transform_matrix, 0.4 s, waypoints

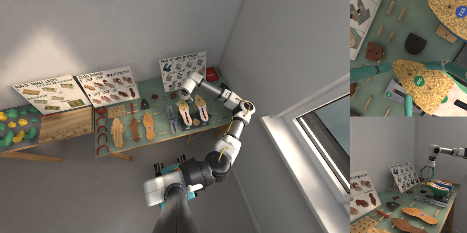R 574 -242 940, 25 -1 -97, -97 5 -25, 71, tips 0 -41 199, 37 20 200, -38 21 200. Base. Camera 55 -27 1879, 39 -11 -91, -29 -96 0
matrix: -0.054 -0.967 0.247 0.574 -0.999 0.053 -0.010 -0.242 -0.004 -0.248 -0.969 0.940; gripper: 0.071; thumb: 0.000 -0.041 0.199; index: 0.037 0.020 0.200; middle: -0.038 0.021 0.200
base: 0.000 0.000 0.000

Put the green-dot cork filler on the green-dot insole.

matrix: -0.054 -0.967 0.248 0.574 -0.999 0.053 -0.010 -0.242 -0.004 -0.249 -0.969 0.940; gripper: 0.086; thumb: 0.000 -0.050 0.199; index: 0.043 0.025 0.200; middle: -0.043 0.025 0.200
